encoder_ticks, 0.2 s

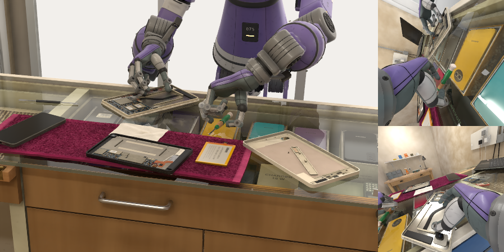R joints 37 23 -8 127 8 -70 76, 557 -178 22, 56 52 -64, 75 -64 14, 55, tips 16 12 124, 23 81 125, 6 82 125, -10 40 66. L joints 98 4 -35 34 74 -69 -103, 718 7 3, 52 -15 -84, 23 97 -3, 17, tips 17 -25 106, 17 -69 107, 6 -44 74, -10 -40 66. Torso joints 421. Camera 1964 187 538, -90 -18 -39, -20 98 2
2469,2311,1956,3498,2142,1256,2918,55,16,12,124,23,81,125,6,82,125,-10,40,66,3157,2090,1653,2435,2892,1260,875,17,17,-25,106,17,-69,107,6,-44,74,-10,-40,66,421

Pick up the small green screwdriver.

2464,2309,1954,3492,2137,1265,2917,54,15,12,124,23,82,125,6,81,125,-10,40,65,3157,2085,1654,2418,2893,1266,862,16,17,-25,106,17,-69,108,6,-44,74,-10,-40,66,421
